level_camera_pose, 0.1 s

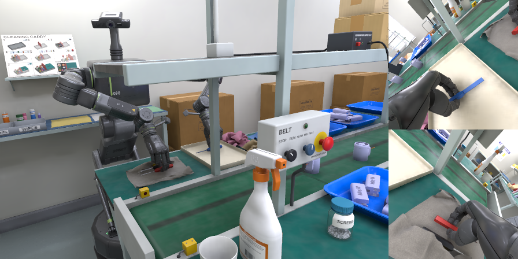R -153 442 1026, 0 100 0, 58 0 -82, 12, tips 15 33 124, 24 59 125, 6 60 125, -10 42 56, -22 42 51. L 64 438 1229, 1 100 -1, -48 1 88, 11, tips 15 -33 124, 23 -59 125, 6 -59 125, -10 -43 55, -22 -42 51. Base. Camera 461, -1 27 96, 100 5 0
R462611506500600500558500418012t500500500i500500500m500500500r500500500l500500500 L516609557501600499452501588011t500500500i500500500m500500500r500500500l500500500 B500500500

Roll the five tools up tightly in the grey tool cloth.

R462607506500600500558500418000t501514496i498492497m500493497 L516606557501600499452502588000t501485495i500507498m500507497
